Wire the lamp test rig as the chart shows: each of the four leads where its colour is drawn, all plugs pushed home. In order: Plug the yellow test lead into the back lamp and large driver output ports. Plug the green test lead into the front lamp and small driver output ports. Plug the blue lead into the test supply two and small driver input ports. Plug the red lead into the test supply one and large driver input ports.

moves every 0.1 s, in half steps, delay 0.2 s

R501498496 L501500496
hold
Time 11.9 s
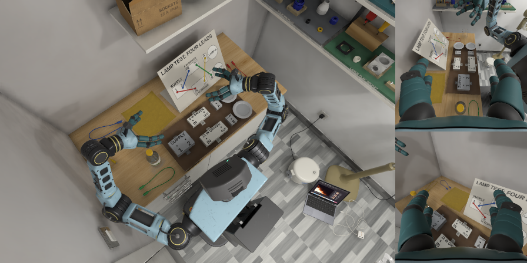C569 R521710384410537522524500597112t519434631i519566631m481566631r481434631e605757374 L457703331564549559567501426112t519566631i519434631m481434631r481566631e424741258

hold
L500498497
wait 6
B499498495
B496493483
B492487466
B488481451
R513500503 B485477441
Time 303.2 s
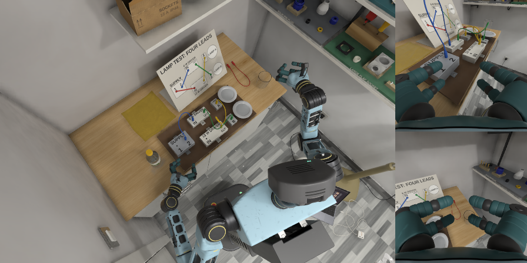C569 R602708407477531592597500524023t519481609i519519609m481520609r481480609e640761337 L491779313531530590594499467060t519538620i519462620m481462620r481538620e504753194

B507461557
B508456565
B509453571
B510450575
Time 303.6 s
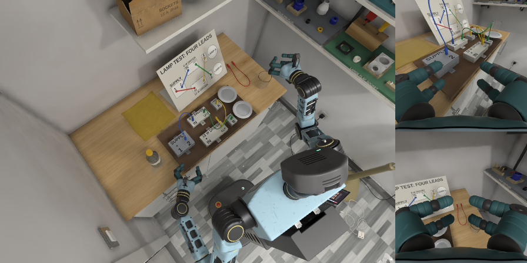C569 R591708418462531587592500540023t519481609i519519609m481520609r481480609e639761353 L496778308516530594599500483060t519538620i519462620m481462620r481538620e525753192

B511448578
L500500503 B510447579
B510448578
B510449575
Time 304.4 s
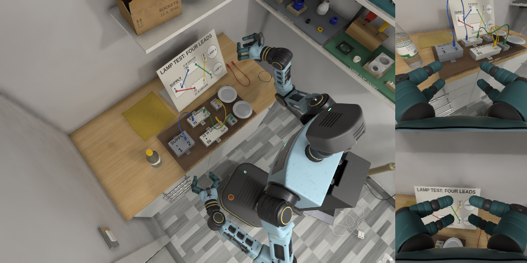C569 R552708438429531564567500574023t519481609i519519609m481520609r481480609e621761399 L511778297476531592597500526060t519538620i519462620m481462620r481538620e588754205

B504473539
B503481528
B502489517
hold
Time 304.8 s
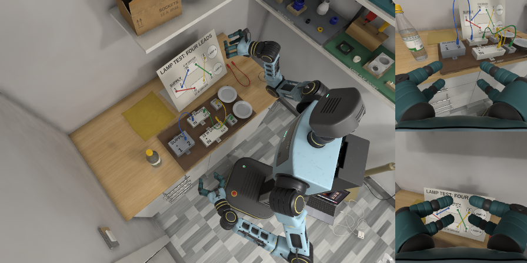C569 R536708440421531552555500584023t519481609i519519609m481520609r481480609e611761413 L517778295462531587592500540060t519538620i519462620m481462620r481538620e607754216

hold
hold
hold
hold
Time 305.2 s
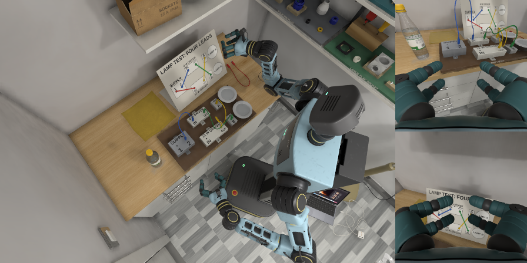C569 R533708440419531550552500585023t519481609i519519609m481520609r481480609e608761415 L518779294459531586590500543060t519538620i519462620m481462620r481538620e611754218

R505506507505496494500
R511510509511490486500
R518522516522480472500
R524532524534472458500
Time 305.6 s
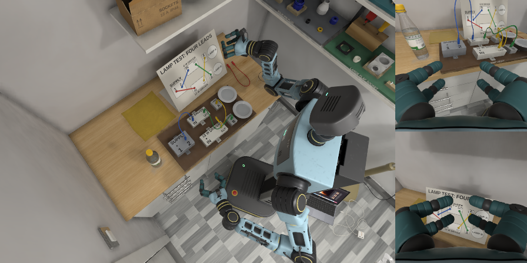C569 R533709440419532549551498586023t519481609i519519609m481520609r481480609e608761415 L518779295460531586590500543060t519538620i519462620m481462620r481538620e611754218

R529544534542464447500
R530550539546458442500
R532550540546454442500
R532550540544450441500
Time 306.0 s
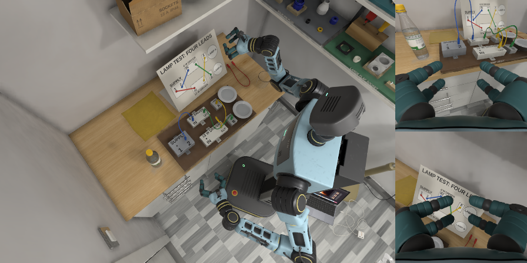C569 R537715445421544543531468590023t519481609i519519609m481520609r481480609e616758421 L518779294460531586590500543060t519538620i519462620m481462620r481538620e611754218

R530550542544448441500
R529550544542446441500
R528550542540444443500
R528552542538444443500
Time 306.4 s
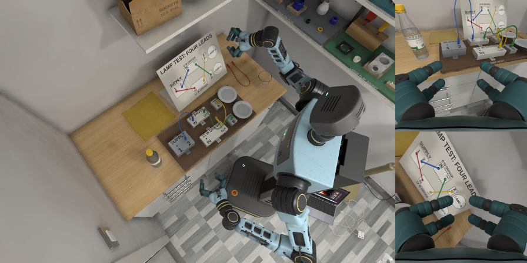C569 R542725452428561534486440579023t519481609i519519609m481520609r481480609e627753428 L518778295460531586591500543060t519538620i519462620m481462620r481538620e611754218

R526554544535442443500
R526556544532440444500
R525558543528438446500
R525560543524436447500
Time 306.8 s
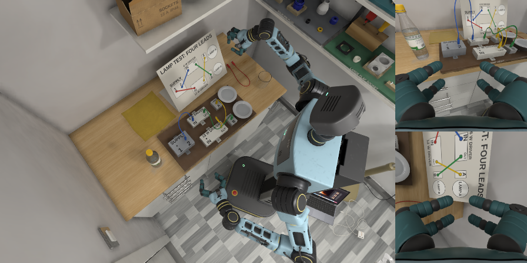C569 R547735460443577527440438551023t519481609i519519609m481520609r481480609e634744433 L518778295460531586590500543060t519538620i519462620m481462620r481538620e611754218

R525562543521436451500
R525564543517436452500
R523568541513438454500
R523572541509438456500
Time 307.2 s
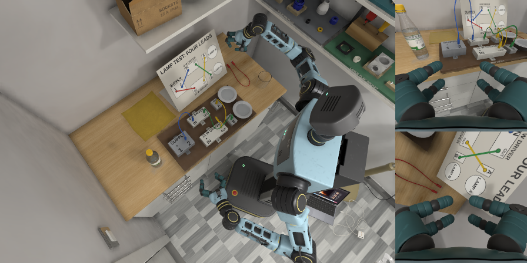C569 R551746467459589520412455517023t519481609i519519609m481520609r481480609e637735437 L518778295460531586590500543060t519538620i519462620m481462620r481538620e611754218

R526576541505440461500
R526582541503440464500
R527592540500442467500
R527600540498446470500
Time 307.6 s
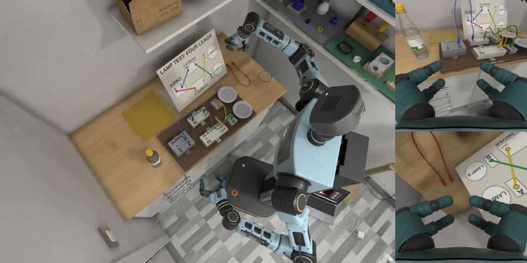C569 R556759475478597513404481478023t519481609i519519609m481520609r481480609e634731439 L518779295459531586590500543060t519538620i519462620m481462620r481538620e611754218

R527608540497456478500
R524606534497468485500
R517586524499482492500
R510558513
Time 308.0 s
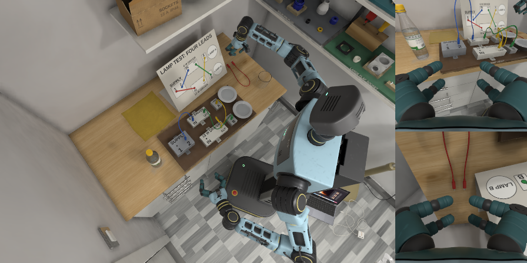C569 R561777483492600506415497448023t519481609i519519609m481520609r481480609e629733439 L518779295459531586590500543060t519538620i519462620m481462620r481538620e611754218

R505530504
hold
hold
hold
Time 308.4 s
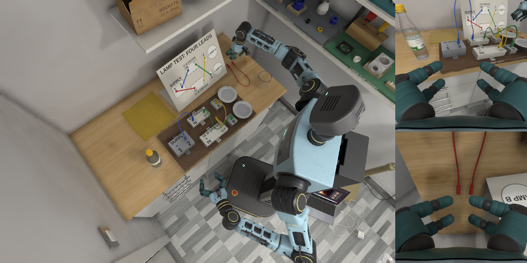C569 R563790486496600505419500441023t519481609i519519609m481520609r481480609e626736437 L518778295460531586590500543060t519538620i519462620m481462620r481538620e611754218

R501498498
hold
R501498496
hold
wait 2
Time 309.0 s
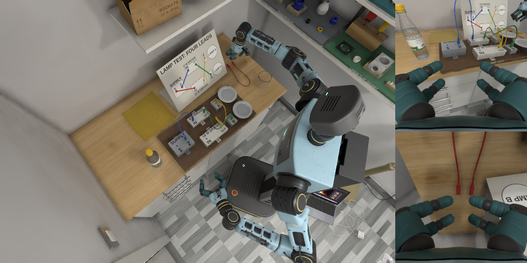C569 R563790486496600505419500441023t519481609i519519609m481520609r481480609e627736437 L518778295460531586590500543060t519538620i519462620m481462620r481538620e611754218

R499504502
R498514506
R493530515500502500500
R490544523500504500500
R489558527503506500500
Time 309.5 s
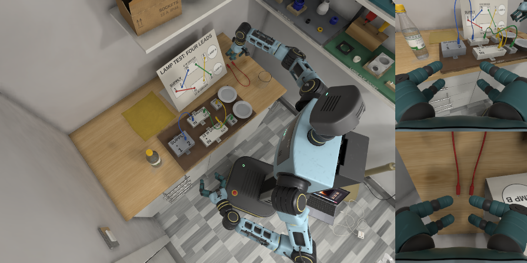C569 R563791487496600505419500441023t519481609i519519609m481520609r481480609e626737437 L518778295460531586590500543060t519538620i519462620m481462620r481538620e611754218

R490566525503506500500
R492566519503506500500
R496562515
R498548509
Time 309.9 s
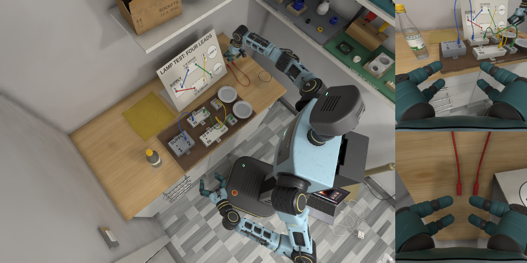C569 R561801491496600505418500443023t519481609i519519609m481520609r481480609e617739435 L518779295459531586590500543060t519538620i519462620m481462620r481538620e611754218

R500532503
R500516500
R501506498
hold
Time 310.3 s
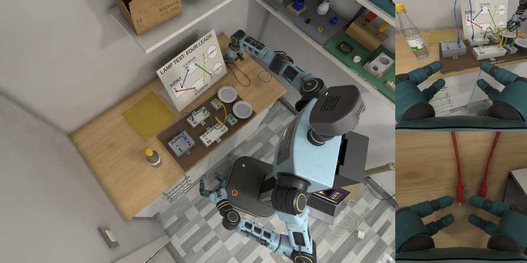C569 R560810493496600505417500445023t519481609i519519609m481520609r481480609e610740433 L518779295459531586590500543060t519538620i519462620m481462620r481538620e611753218

hold
hold
R503504500
R503510500
R503514500
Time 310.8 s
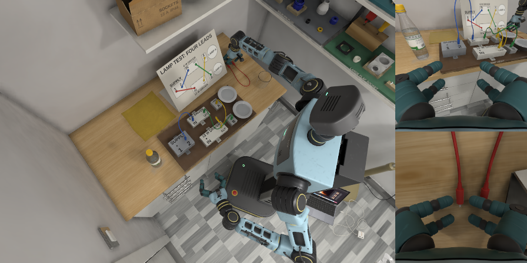C569 R560811494497600506417500445023t519481609i519519609m481520609r481480609e610740433 L518778295459531586590500543060t519538620i519462620m481462620r481538620e611754218

R503514500
R501512498
hold
hold
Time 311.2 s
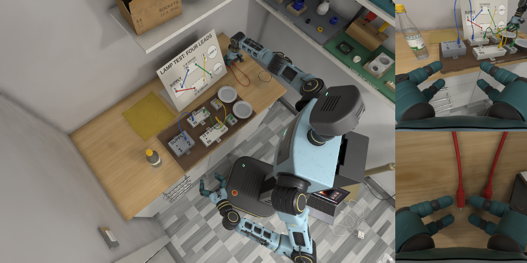C569 R560814494496600506417500445023t519481609i519519609m481520609r481480609e608740432 L518779295459531586590500543060t519538620i519462620m481462620r481538620e611754218

R501504498
hold
Rt500499501i500501501
hold
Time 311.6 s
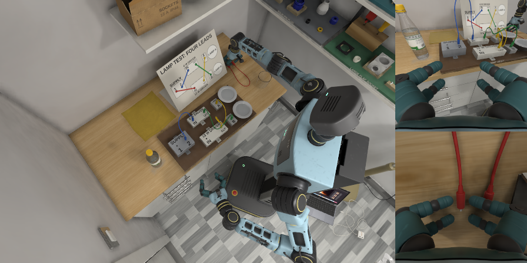C569 R560814494496600506417500445022t519481609i519519608m481520609r481480609e607740432 L518778294460531586590500543060t519538620i519462620m481462620r481538620e611754218

Rt500504501i500496501m500495500r500505500
hold
Rt500505500i500496500r500505500
Rt500505500i500495500m500495500r500505500
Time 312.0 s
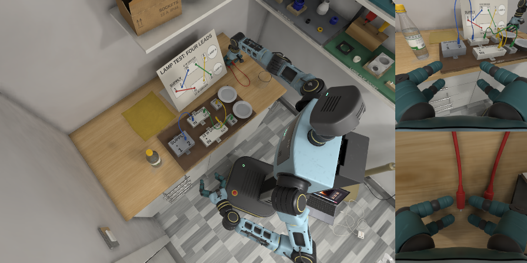C569 R560814494497600506417500445019t519483609i519518609m481518609r481482609e607740432 L518779294460531586590500543060t519538620i519462620m481462620r481538620e611754218

Rt500505500m500495500r500505500
R501502498t500504501i500496501m500495500r500505500
Rt500498501i500501501m500495500r500505500
Rm500495500r500505500
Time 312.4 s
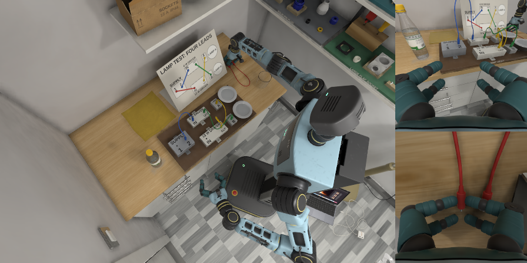C569 R560814494496600506417500445009t519488608i519513608m481512609r481488609e607740432 L518778294460531586590500543060t519538620i519462620m481462620r481538620e611754218

Rt500498500m500495500r500505500
Ri500500501m500497500r500503500
Rt500502499i500498499m500499498r500501498
Rt500503499i500496498m500498497r500502497
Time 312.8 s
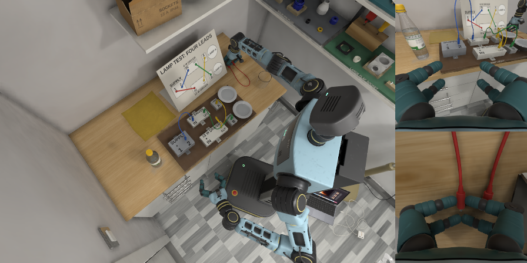C569 R560814494497600506417500445010t519487608i519513608m481507609r481493609e607740432 L518779294460531586590500543060t519538620i519462620m481462620r481538620e611754218

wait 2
R501496498t500503499i500496498m500497498r500503498
R501492498t500504498i500493496m500495496r500505496
R501484498r500506496
R501478498t500505497i500492496m500494496
R502474497
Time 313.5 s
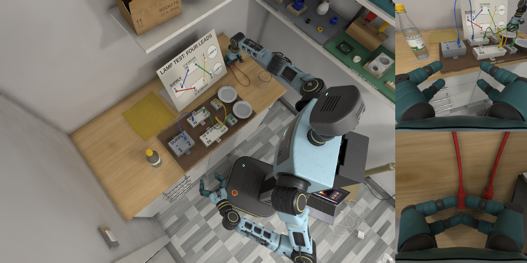C569 R560814494497600506417500445008t519488608i519512608m481506607r481494607e608740432 L518779295460531586590500543060t519538620i519462620m481462620r481538620e611754218

R504474498
R504472498498500503500
R503466500495500506500
R507444501489502514500
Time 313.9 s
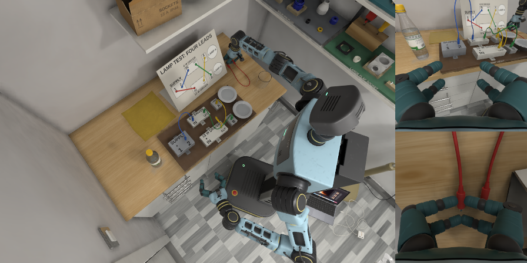C569 R560810494497600506417500445007t519489608i519512609m481506607r481494607e611740433 L518778295460531586590500543060t519538620i519462620m481462620r481538620e611754218

R510420503480502525500
R518392504469506542500
R519374502458510559500
R518364499451514568500
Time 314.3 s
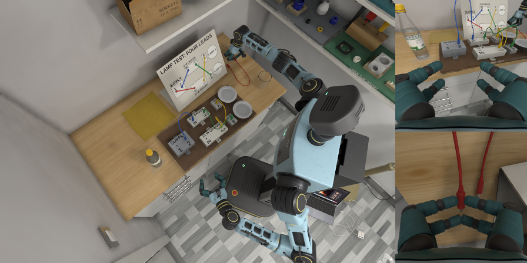C569 R561801494489599500416491446007t519489608i519512609m481506607r481494607e616738435 L518779295460531586590500543060t519538620i519462620m481462620r481538620e611754218

R517362495447518570500
R513364487441520568500
R510366477438522566500
R503368467437522560500
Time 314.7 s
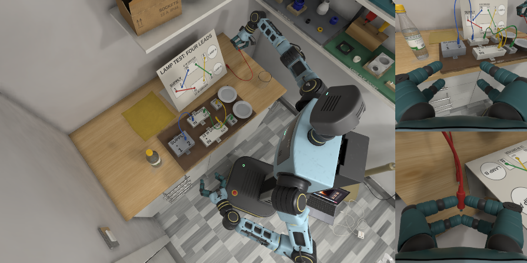C569 R563778494452585478425447461007t519489608i519512609m481506607r481494607e624733438 L518778295460531586590500543060t519538620i519462620m481462620r481538620e611754218

R501370457436522551500
R495378448436522541500e543544481
R493386438440520531500
R488396432444516519500
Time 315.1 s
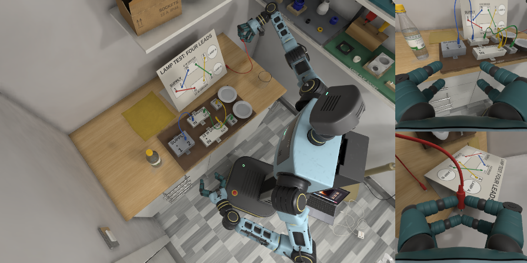C569 R563754489422550462447415496007t519489608i519512609m481506607r481494607e630734438 L518778295460531586590500543060t519538620i519462620m481462620r481538620e611754218

R486402425447512512500
R479408420452508503500
R476412415455506495500
R471412408459504488500
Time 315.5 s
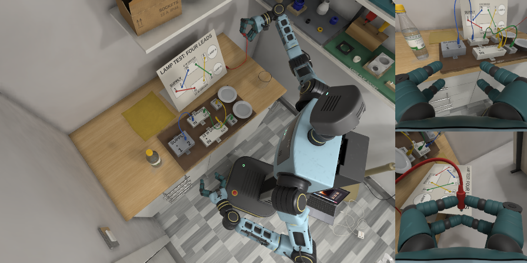C569 R560735478412525459461414532007t519489608i519512609m481506607r481494607e636744433 L518778295460531586590500543060t519538620i519462620m481462620r481538620e611754218

R469414401460502483500
R465412396463498479500t500504498i500492494
R462412393469496475500e505468519
R459412394476494473500
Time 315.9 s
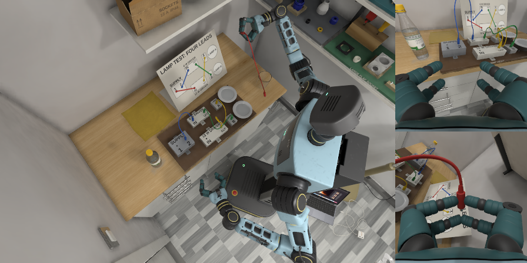C569 R555719463412520457457427554007t519489608i519512609m481506607r481494607e638747431 L518778295460531586590500543060t519538620i519462620m481462620r481538620e611754218

R456412394480492474500
R454410394485492478500
R450412399492492481500
R456424417498492486500
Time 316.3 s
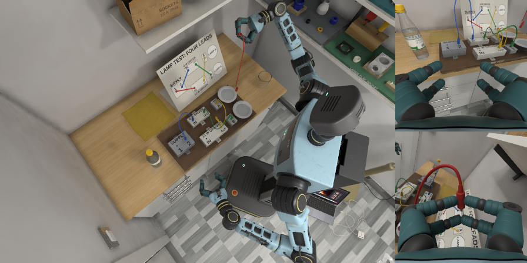C569 R547704444417527451445445563007t519489608i519512609m481506607r481494607e638739435 L518778295459531586590500543060t519538620i519462620m481462620r481538620e611754218

R466440437503492492500
R473450450507494495500
R472452455508494496500
R458442444514492498500
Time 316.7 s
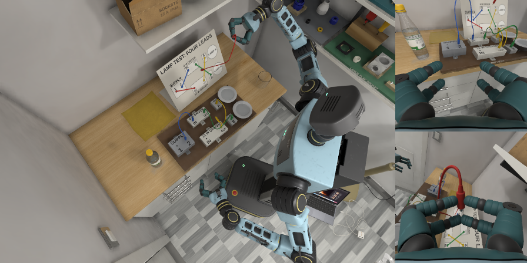C569 R540692429423534446436453561007t519489608i519512609m481506607r481494607e635723441 L518779295459531586590500543060t519538620i519462620m481462620r481538620e611754218

R443426430522490505500
R431416417531488512500
R423412411538488520500
R420414411546486529500
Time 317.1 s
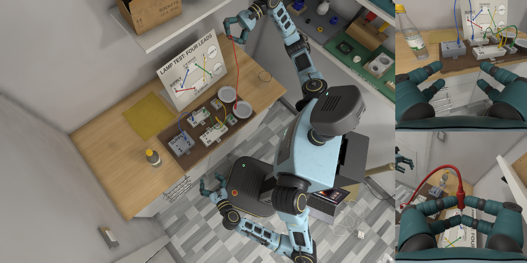C569 R534683421427540445432450554007t519489608i519512609m481506607r481494607e620717442 L518778295459531586590500543060t519538620i519462620m481462620r481538620e611754218

R418416414550486537500
R419422418550486543500
R423430423549486544500
R426440429546488542500
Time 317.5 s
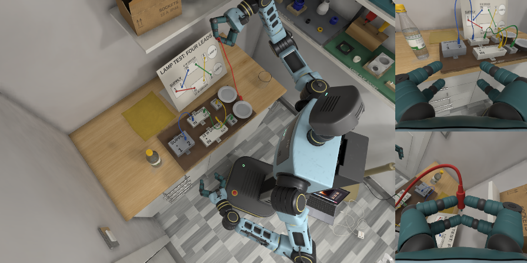C569 R517666404426544450437428530007t519489608i519511609m481506607r481494607e599706436 L518779294459531586590500543060t519538620i519462620m481462620r481538620e611754218

R433448434542488541500
R439456439537490537500
R447464445532490533500
R456474450524494527500
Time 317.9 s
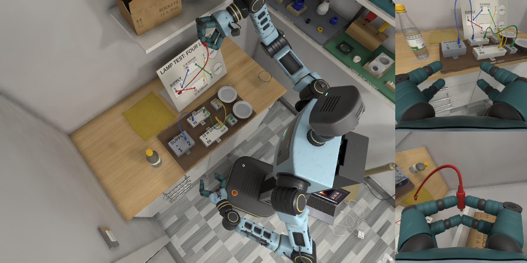C569 R503655391420539455455410501007t519488608i519511608m481506607r481494607e587698427 L518779294459531586590500543060t519538620i519462620m481462620r481538620e611754218

R464484456518496519500
R473488463512498514500e488490483
R480492471508498512500
R488494480
